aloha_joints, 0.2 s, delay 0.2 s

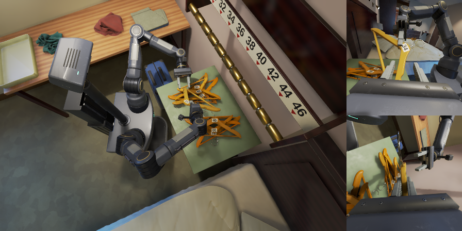R joints 6 35 33 90 20 58 11, 447 55 1042, -17 80 -58, 3 59 81, 14. L joints 83 48 82 110 17 58 86, 405 179 1028, 15 -98 -15, -98 -16 9, 50. Torso joints 453. Base. Camera 391 -332 1966, -5 32 -95, 100 3 -4
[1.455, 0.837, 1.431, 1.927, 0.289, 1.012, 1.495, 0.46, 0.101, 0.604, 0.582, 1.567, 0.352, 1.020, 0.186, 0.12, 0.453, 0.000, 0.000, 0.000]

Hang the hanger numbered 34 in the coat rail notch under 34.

[1.755, 0.708, 1.645, 2.156, 0.395, 0.744, 1.525, 0.46, 0.102, 0.621, 0.577, 1.562, 0.474, 0.904, 0.310, 0.00, 0.451, 0.000, 0.000, 0.000]
